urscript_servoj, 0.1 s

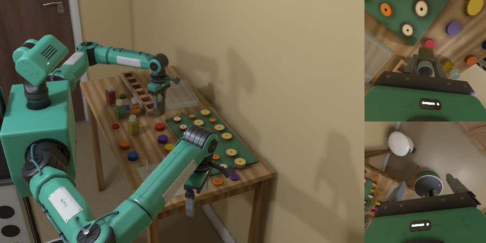R joints 116 69 -95 108 -75 105 -106, 502 -402 284, 0 0 -100, -56 -83 0, 110. L joints 84 71 -81 111 90 -94 -8, 519 402 126, 0 -1 -100, -74 -68 1, 44. Torso joints 561. Base. Camera 263 -1279 1154, 18 81 -55, 98 -21 1
servoj([2.0317, 1.2081, -1.6637, 1.8822, -1.3040, 1.8383, -1.8486]) # right
rq_move(0) # right
servoj([1.4667, 1.2423, -1.4055, 1.9287, 1.5724, -1.6375, -0.1445]) # left
rq_move(154) # left
set_torso([0.561])
set_base([0.000, 0.000, 0.0000])

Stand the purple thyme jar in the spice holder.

servoj([1.4449, 1.3049, -1.3893, 1.8581, 1.5602, -1.6366, 0.1270]) # left
rq_move(182) # left
set_base([0.000, 0.000, -0.0006])
